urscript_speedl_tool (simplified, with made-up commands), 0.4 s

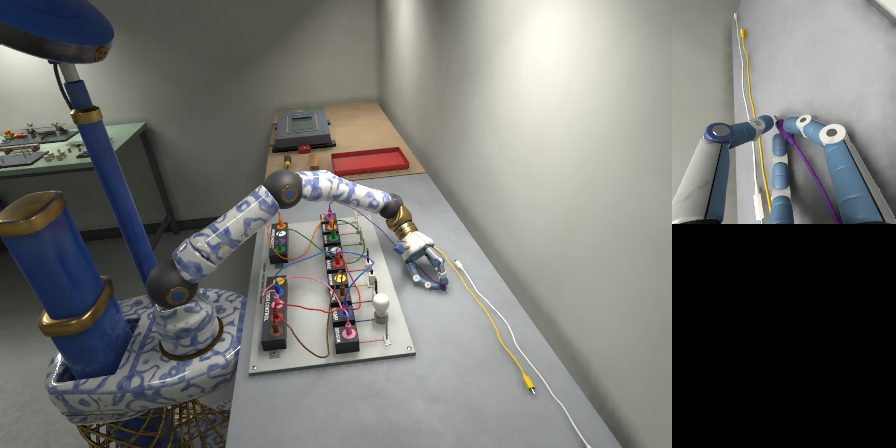R 220 690 807, 42 54 -72, -28 84 47, 14, tips 0 -22 146, 11 1 145, -12 1 145. Base. Camera 702, -4 52 85, 100 7 0

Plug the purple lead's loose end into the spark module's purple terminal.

speedl(in_tool([0.000, 0.000, 0.000, 0.00, 0.00, 0.00]), a=5)
rq_move(255)
set_thumb([0.000, 0.000, 0.000])
set_index([0.002, 0.005, 0.005])
set_middle([-0.004, 0.007, 0.005])
set_base([0.000, 0.000, 0.000])
